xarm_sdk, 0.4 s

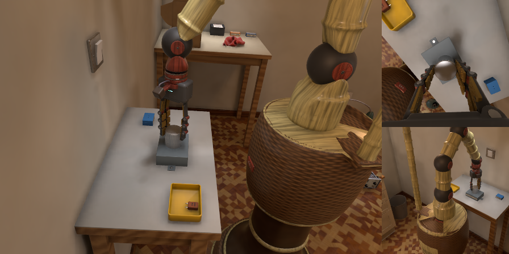R 479 -10 93, 1 0 -100, 82 -57 0, 53. Camera 526 682 566, -12 -83 -55, -99 10 6
arm.set_servo_cartesian([479.4, -10.5, 93.1, 179.8, -0.3, 55.3])
arm.set_gripper_position(343)

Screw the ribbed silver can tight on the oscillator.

arm.set_servo_cartesian([479.5, -10.5, 92.6, 179.5, -0.2, 47.4])
arm.set_gripper_position(430)
